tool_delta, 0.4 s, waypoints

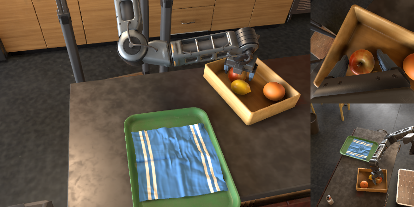R 331 713 848, 18 91 38, 89 1 -45, 84. Camera 750, 0 72 69, 100 0 0

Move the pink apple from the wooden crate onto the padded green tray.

R500500500500500500492
